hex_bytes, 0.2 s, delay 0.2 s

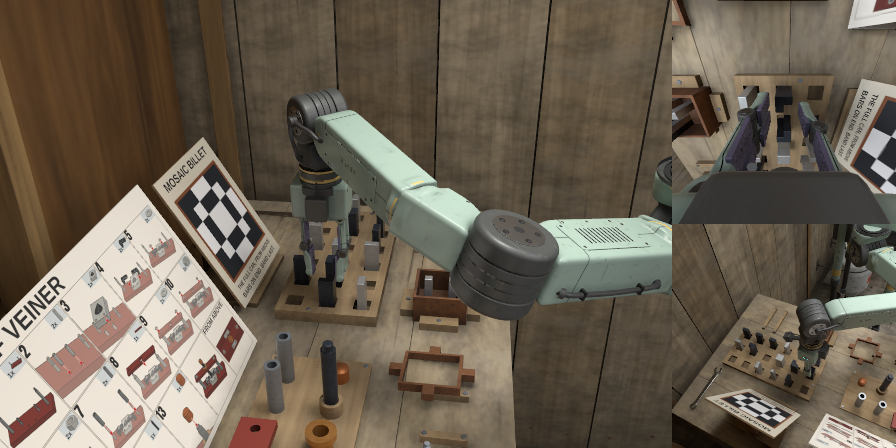R -40 581 934, 0 100 0, -98 0 19, 36. Base. Camera 675, -2 48 88, 100 4 0

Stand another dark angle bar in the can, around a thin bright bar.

80C7FA8758018007C7BD0800800800
